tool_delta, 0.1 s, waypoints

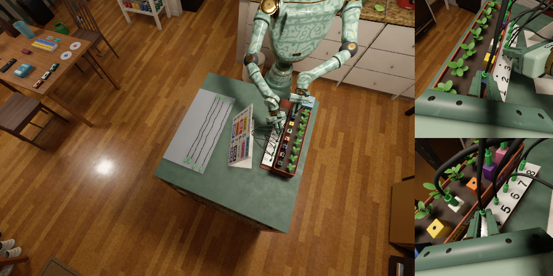R 361 1133 553, 29 70 -65, -92 1 -39, 12. L 461 1089 655, -16 70 -70, -97 0 23, 13. Base. Camera 2093, -8 90 42, 100 9 0

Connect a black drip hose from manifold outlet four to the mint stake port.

R500501501500500499488 L500499501499498501488 B500500501
